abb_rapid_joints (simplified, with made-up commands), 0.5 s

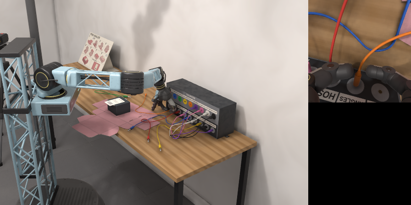R joints 28 84 76 107 -107 70 -48, 733 248 38, 30 4 -95, -65 74 -17, 20, tips 0 -23 158, 30 125 157, 0 21 160, -30 124 157. Torso joints 540. Base. Camera 612 -1929 1112, 1 91 -42, 100 -1 0
MoveAbsJ [27.6,84.4,76.2,107.3,-106.6,70.2,-48.1], v10, fine, tool0;
g_MoveTo 20.2;
Set_thumb [0.0,-22.6,157.8];
Set_index [30.3,125.0,156.7];
Set_middle [0.0,20.8,160.4];
Set_ring [-30.3,124.2,157.4];
Set_torso [540.2];
Set_base [0.0,0.0,0.0];

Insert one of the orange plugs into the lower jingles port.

MoveAbsJ [27.4,84.4,76.2,107.2,-106.5,70.2,-48.0], v10, fine, tool0;
g_MoveTo 5.4;
Set_thumb [0.0,-16.0,157.8];
Set_index [30.3,125.0,157.2];
Set_middle [0.0,11.7,160.4];
Set_ring [-30.3,124.7,157.5];
Set_base [0.1,0.0,0.0];
